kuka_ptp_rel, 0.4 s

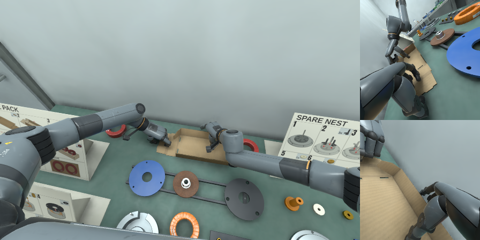R joints 39 46 -83 88 -7 -30 84, 570 -89 24, 16 6 -99, 91 39 17, 71, tips 17 -13 122, 29 104 124, 6 43 75, -13 40 67. L joints 42 46 -66 74 116 -51 -86, 516 143 4, -1 -14 -99, 7 99 -14, 22, tips 17 -20 107, 26 -73 109, 6 -44 75, -13 -40 67. Torso joints 820. Base. Head 6 52. Camera 122 8 718, 61 6 -79, 10 -99 0

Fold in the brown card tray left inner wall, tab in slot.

R: PTP_REL {A1 0.08, A2 -0.12, A3 -0.03, A4 -0.23, A5 0.14, A6 0.11, A7 -0.06}
R: GRIP(55.5)
R: SET_middle({middle_x 0.0, middle_y 1.1, middle_z -0.2})
L: PTP_REL {A1 0.00, A2 -1.45, A3 -0.21, A4 -0.92, A5 -0.66, A6 0.48, A7 0.29}
L: GRIP(22.3)
